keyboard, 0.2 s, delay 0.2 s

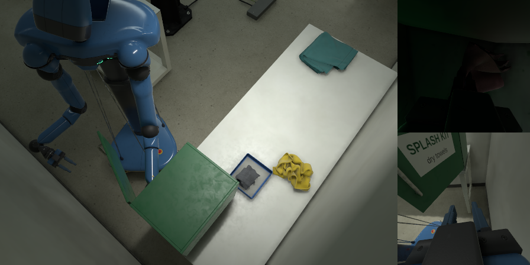R -785 1642 510, 79 44 -43, -48 0 -88, 38. L -150 1617 204, 66 24 -71, -16 97 18, 9. Base. Camera 2608, -3 92 40, 100 3 0

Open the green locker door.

L> a2 f13 w1 i1 j1 x4
